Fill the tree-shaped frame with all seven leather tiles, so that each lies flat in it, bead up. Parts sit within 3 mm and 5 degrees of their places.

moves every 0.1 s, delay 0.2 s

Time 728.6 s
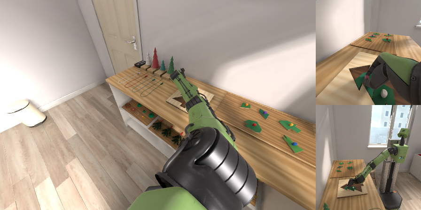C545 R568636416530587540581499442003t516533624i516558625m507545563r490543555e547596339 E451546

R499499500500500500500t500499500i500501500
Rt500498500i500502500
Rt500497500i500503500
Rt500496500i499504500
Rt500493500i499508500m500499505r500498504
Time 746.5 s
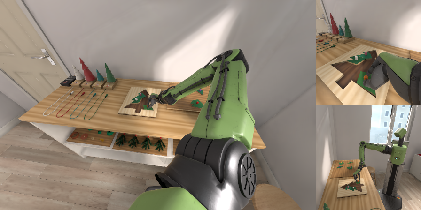C545 R483636380448585494486498599004t515532625i516557626m507544565r490542557e563546342 E451546

Rt501509497i502490497m500501499
Rt501511496i502489496m500501498r500501499
Ri501488496
Rt501513496i502487495
Rt500510497i501490496m500500499r500500499
Ri501491497
R501500498501502501500t500507498i501494498
R503500497502504501500m500499501r500500501
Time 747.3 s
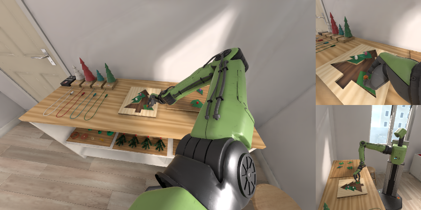C545 R483636380448585494486499599004t515532624i516557625m507545563r490543556e562546342 E451546

R503500497502504501500i501492498
R503499498502503501500t500505499i500495498m500500501
Rt500501500i500498500m500501499r500500499
Rt500499500i500501500
R500499499t500497500i500502500
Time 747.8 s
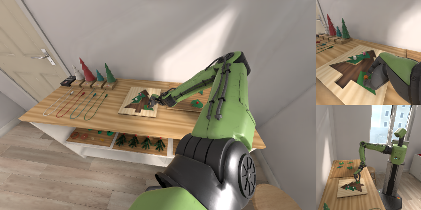C545 R484636379447585499491496600004t515532624i516557626m507544564r490543557e566549341 E451546

R500498499501501500500t500496500i500503500
R499496499502501500500t500495500i499507500m500499501r500500501
R499494499504502501500t500496500i499509499m500500502r500499505
R500492499506504501500t500498500i499507499m500499504r500497506
R502490497507507500500m500499508r500497507
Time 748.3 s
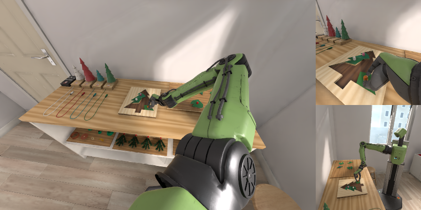C545 R485635379447585501492494600010t515528624i516561626m507545563r490543556e567549340 E451546

R506488494507510500500i500501500m500499505r500499505
R511488491507513499500r500500504
R515488489507515499500m500500502
R516488488506515499500
R513490491505512499500
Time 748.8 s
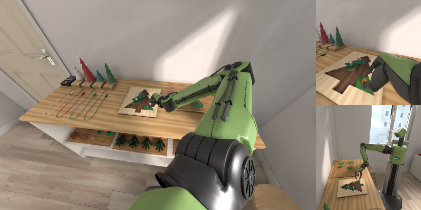C545 R487630378448583519507482598015t515526624i515568625m507544570r490540565e572555337 E451546

R509493494503508499500m499500502e506512495
R504497497m499500502e505508496
Rm500500502
Rm500500502
R500500500
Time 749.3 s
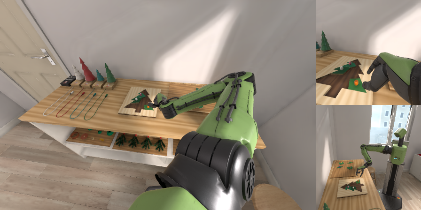C545 R493625374455582534525475594015t515526624i515568625m506543573r490540566e576563334 E451546

hold
hold
R499502511500500501500e496492504
R499504524500499502500e494489505
R500505539500498503500e494489505
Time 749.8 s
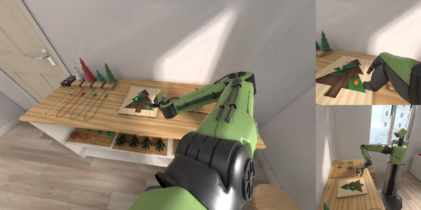C545 R493625374455582534525475594015t515526624i515568625m506543574r490540566e576562334 E451546

R503504548499498504500
R508502552499498505500
R512501552498497504500
R518501551498497503500
R524500548497497502500
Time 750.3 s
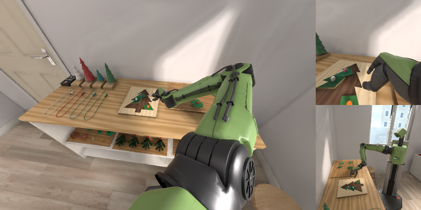C545 R495627395449579532523477594015t515526624i515568625m506543574r490540566e573556337 E451546

R530500544496497501500
R535499540495498501500
R540500535495498500500
R544501529495498499500
R547501524495498499500
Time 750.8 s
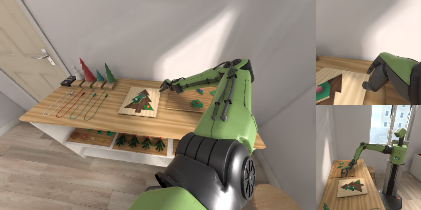C545 R508628419444579524519484597015t515526624i515568625m506543574r490540566e570553338 E451546

R550501518495498499500
R551500512496498498500
R552500507496499498500
R552500502496500498500
R552500499496500497500
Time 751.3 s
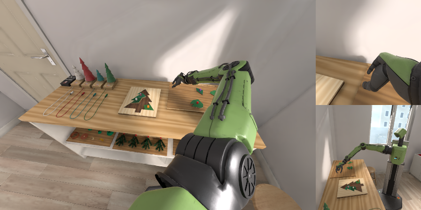C545 R534628431444582514514493599015t515526624i515568625m506543574r490540566e571555338 E451546

R552500495496500497500
R552499493497500497500
R552499490497501497500
R550498488497501496500
R550496486497501495500
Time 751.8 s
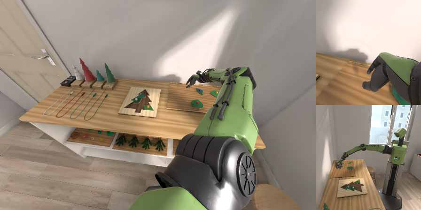C545 R563628429448585508514500599015t515526624i515568625m506543574r490540566e574560336 E451546

R549495484497501495500
R548494481497501495500
R546493480497501495500
R536492483498501496500
R526493487498501497500
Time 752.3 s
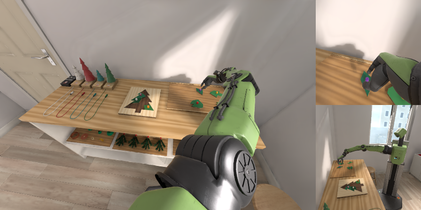C545 R590626421455589504516504599015t515526624i515568625m506543574r490540566e578564333 E451546

R513496493
R504499498
hold
hold
B504500498
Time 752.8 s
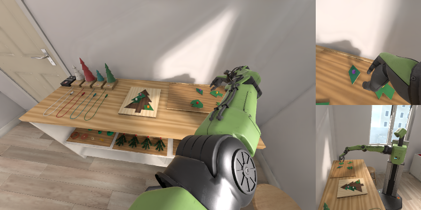C545 R602624415460591503518505598015t515526624i515568625m506543574r490540566e579565331 E451546

B517500492
B533499483
B544499474
R498501502 B545499474
B536499479
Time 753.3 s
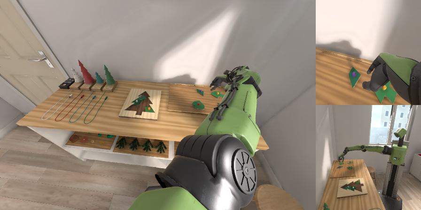C545 R602624415459591503518505598015t515526624i515568625m506543574r490540566e579565331 E451546

R502499499500500500500 B520499487
hold
hold
hold
hold
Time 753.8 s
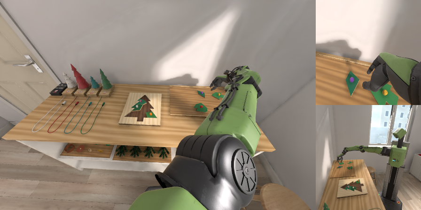C545 R602624415460592503518505598015t515526624i515568625m506543574r490540566e579565331 E451546

hold
hold
hold
hold
hold
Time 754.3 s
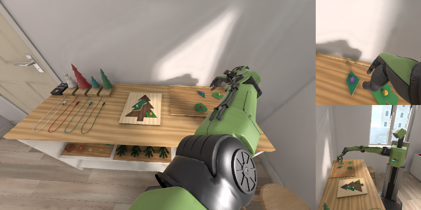C545 R602624415460592503518505598015t515526624i515568625m506543574r490540566e579565331 E451546

hold
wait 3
R494505499501499502500
R487510499501497504500
R479514499502496506500
R475516499502496508500
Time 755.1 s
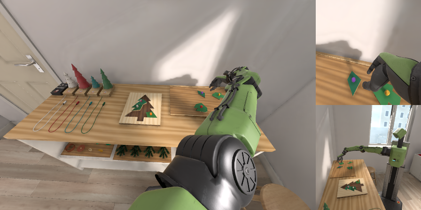C545 R601625415458591503517505598015t515526624i515568625m506543574r490540566e579566331 E451546

R478516500503497506500
R485514501503498503500
R492512502502500501500
R496509503502502499500
R498506502
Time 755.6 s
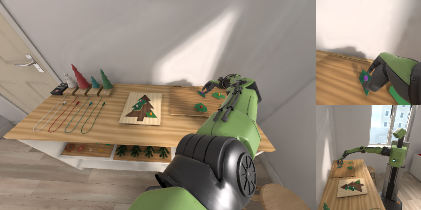C545 R590633415449586504511502599015t515526624i515568625m506543574r490540566e581569329 E451546

R499503501501501499500
R500503500
hold
hold
Rt500504500i500497500
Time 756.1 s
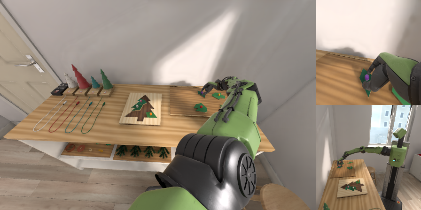C545 R589636416451587506513500599015t515526624i515568625m506543574r490540566e581570329 E451546

Rt500505500i500496500
Ri500496500
Rt500504500i500496500
Rt500504500i500496500
Rt500504500i500495500
Rt500504500i500495500
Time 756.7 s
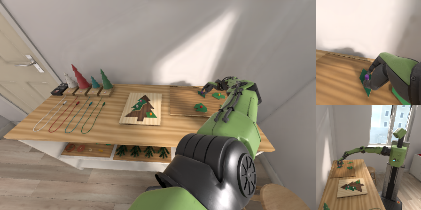C545 R589636416451587507513500599008t515531624i515564625m506543574r490540566e581570329 E451546

Rt500504500i501495500
Rt500504499i501496499m500500499
Rt501509497i502491497m500500497r500501498
Rt501514495i502486495r500500497
Ri502487495m500500497
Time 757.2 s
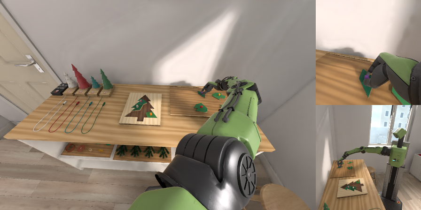C545 R589636416451587507513500599003t515534625i516561626m506543574r490540566e581570329 E451546

Rt501515495i502486495m500500497r500500497
Rm500500497r500500497
Rm500500497
R500499500i502486495m500500497r500501497
R500496500
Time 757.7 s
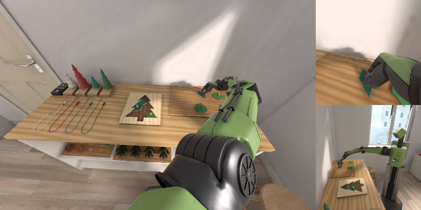C545 R589636416451587507513500599001t515535624i516560625m506544569r490540561e581570329 E451546

R501492501499499501500t502514495m500500497r500501497
R501486501499498501500
R502480502499499502500m500500497r500501498
R510478506501505502500
R519481510504511501500
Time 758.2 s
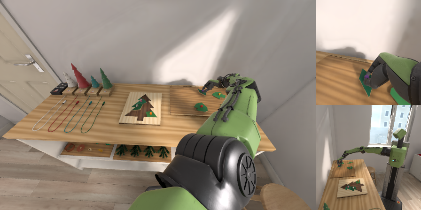C545 R590630417450586505511501599001t515535624i516560625m506544565r490542557e580568329 E451546

R525487512506514501500m500501499r500501499
R527494512507516501500
R527498511507517500500
R527496512507517499500
R526497510507516499500
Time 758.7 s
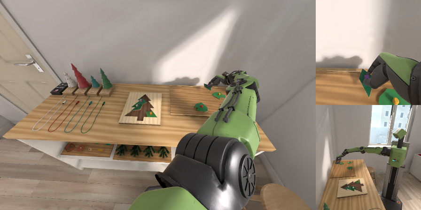C545 R601624423451584523533493594002t515535624i516560625m506545563r490543556e580569330 E451546

R527498509508516500500
R526497510508516499500
R525498509508517499500
R523498507508516498500
R521498507508516498500
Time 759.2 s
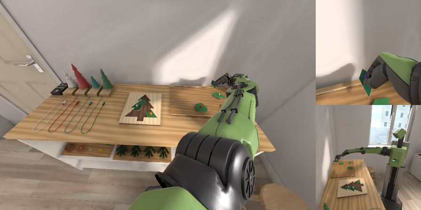C545 R616622429463579548560481578002t515535624i516560625m506545563r490543556e581572328 E451546

R519497507508516498500
R517498506508516498500
R515499505508516498500
R513498504508517498500
R509498504507517498500
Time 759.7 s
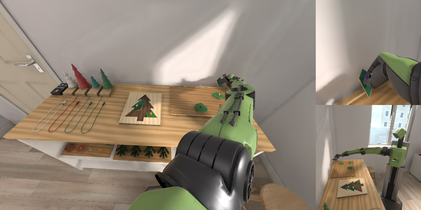C545 R628621433483572568579469553002t515535624i516560625m506545563r490543556e580575328 E451546

R506499503506517499500
R502500502505517499500
R498500502504517500500
R494500501503518501500
R489500500502518503500
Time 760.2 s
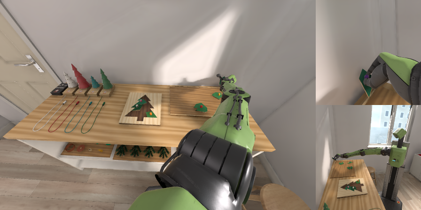C545 R632621436508563577590462522002t515535624i516560625m506545563r490543556e578579329 E451546

R484500499500518504500t503514495
R480500497499517505500
R475500496498517506500
R472500494497516507500
R469501493496515509500
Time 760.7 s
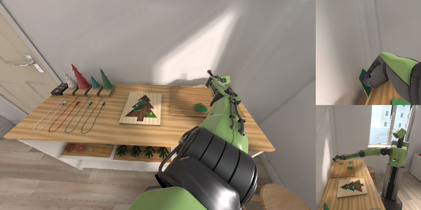C545 R625621435528563572594468491002t516535624i516560625m506545563r490543556e571583333 E451546

R466499492496514510500
R463500490496514511500
R462500489496513511500
R460501487495513511500
R460502485495513511500
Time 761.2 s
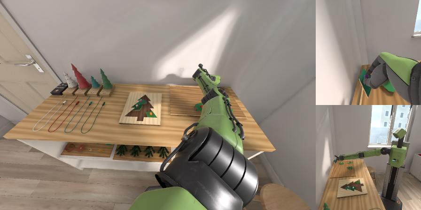C545 R607621431534574558593483466002t516535624i516560625m506545563r490543556e563584337 E451546

R459504483495513511500
R459504481495514511500
R457505478495515510500
R458505477494514509500
R466504480495512507500
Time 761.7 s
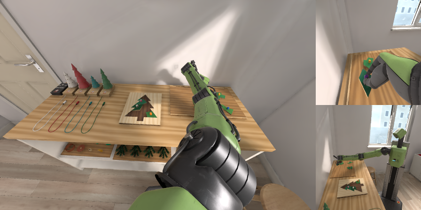C545 R585623422531585543584498445002t516535624i516560625m506545563r490543556e554586341 E451546

R476502485496509504500
R487501492498505502500
hold
hold
hold
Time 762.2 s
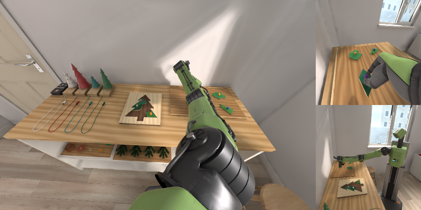C545 R571625414529590533574501432002t516535624i516560625m506545563r490543556e547588343 E451546

R500500499
hold
R500500500 B497500500
B489500502
B477500504
B464500502
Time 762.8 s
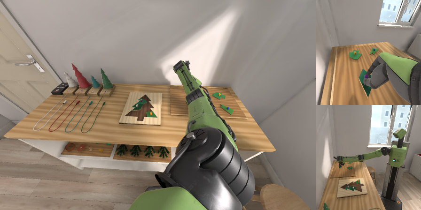C545 R571625413529590532574501432002t516535624i516560625m506545563r490543556e547588343 E451546

Rt501514496 B453501499
B445501501
B440501505
B437501507
B435502508
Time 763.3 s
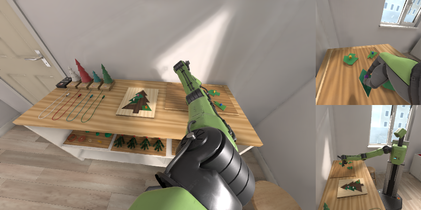C545 R571625414529590532574501432002t516535624i516560625m506545563r490543556e544588345 E451546

B437502510
B442502512
B449502513
B458502512
B469502511
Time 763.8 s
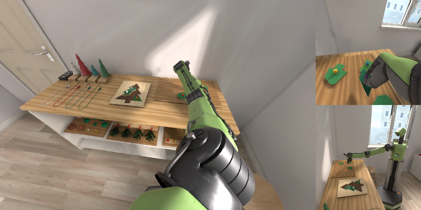C545 R571625414529590533574501432002t516535624i516560625m506545563r490543556e544588345 E451546

B481502508
B492502506
B500502510
B505502520
R498500500 B507502532
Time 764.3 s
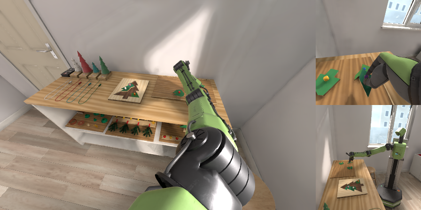C545 R571625414529590533574501432002t516535624i516560625m506545563r490543556e546588343 E451546

B508502543
R498499499 B510502552
R498499500 B512502561
B513502567
R498500500 B513503571
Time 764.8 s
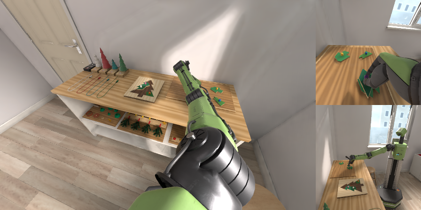C545 R570625414529590533574501432002t516535624i516560625m506545563r490543556e549588342 E451546

B514503574
B514503574
B513503569
B512503565
B511502560
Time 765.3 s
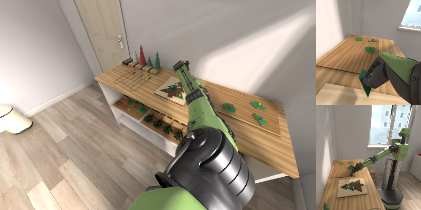C545 R570625413529590532574501432002t516535624i516560625m506545563r490543556e550588341 E451546

B510502552
B508502542
R501500500 B505502531
R502500500 B502502519
hold
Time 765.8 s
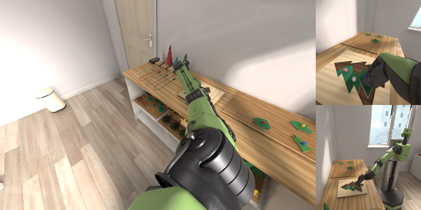C545 R570625413529590532574501432002t516535624i516560625m506545563r490543556e548589342 E451546

R502499500
R501499500
hold
hold
hold
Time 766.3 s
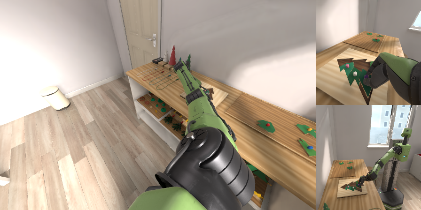C545 R571625414529590532574501432002t516535624i516560625m506545563r490543556e546588343 E451546

hold
hold
R499502500501499499500 B500500500
R497505500501498497500
R496509499502497496500
R496512499502496496500
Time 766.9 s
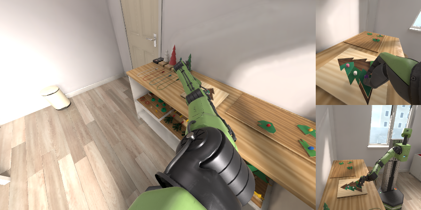C545 R571625414529590533574501433002t516535624i516560625m506545563r490543556e547589343 E451546

R497513499
R499511499
R500508500
R500505500
hold
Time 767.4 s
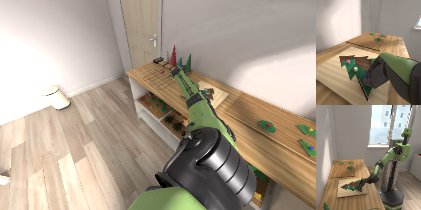C545 R569631413532587536577498436002t516535624i516560625m506545563r490543556e547593340 E451546

R499501500
hold
hold
hold
hold
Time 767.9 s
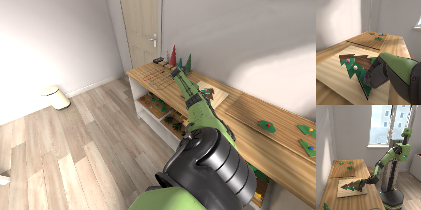C545 R569633413532588536577499436002t516535624i516560625m506545563r490543556e547594340 E451546

hold
R501500499501500499500
R501501499
R501502499
R501504499
R500505500
R500504500
R500504500
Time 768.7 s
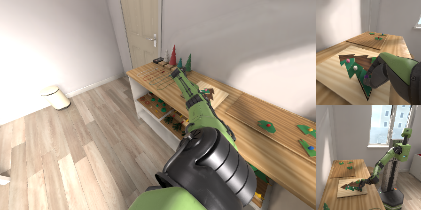C545 R570634413533587537577498436002t516535624i516560625m506545563r490543556e547594340 E451546

R500504499
R500503499
hold
R500500500
hold
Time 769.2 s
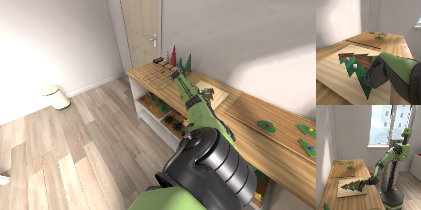C545 R570636413533587537577498436002t516535624i516560625m506545563r490543556e547595340 E451546

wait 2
R499500501501500500500
R498500501
R498500501501501501500
R498499501t500511497i501489497
Rt500504499i500496499
Rt500499500i500501500
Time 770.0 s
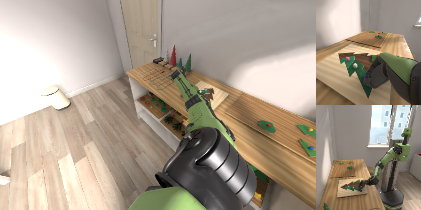C545 R569636414532587538576500435002t516535624i516560625m506545563r490543556e546595340 E451546

Rt501498500i501502500
Rt501497500i500503500
Rt501496500i500504500
Rt500493500i499506500m500500502r500498504
Rt499494500m500499507r500497506
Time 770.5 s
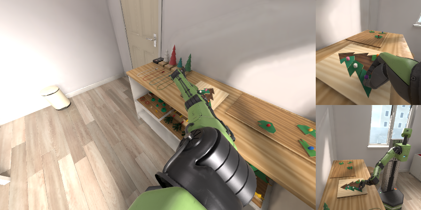C545 R569636414532587538576500435006t516532625i516563626m506545563r490543556e546595340 E451546

Rm500499505r500497507
Rm500498505r500499506
Rm500499504r500500505
hold
hold
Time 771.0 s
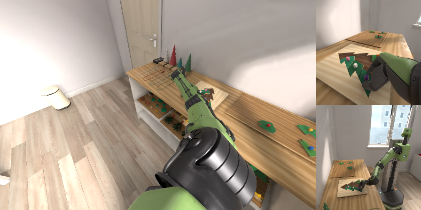C545 R569636414532587538576500435015t515526625i515568626m507543569r490540564e546595340 E451546

R500499500m500500502
R500498500m500501502
R500494500
R500491500
R500487501499502502500
R501484502498504505500
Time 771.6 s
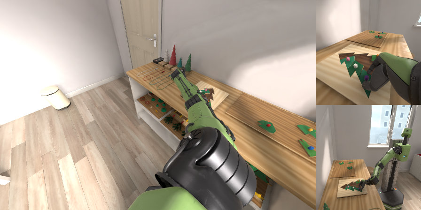C545 R569635414532587538576500435015t515526625i515568626m507543574r490540566e546594340 E451546

R503484501496507508500
R503485500495508511500
R501487498495508513500
R499488496494507513500
R497490495494506514500
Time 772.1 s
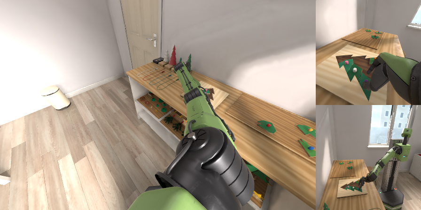C545 R570627414525592531570505429015t515526625i515568626m507543574r490540566e544586344 E451546

R496491494495505513500
R496493494496503510500
R497496495497502508500
R498498497
R499499499
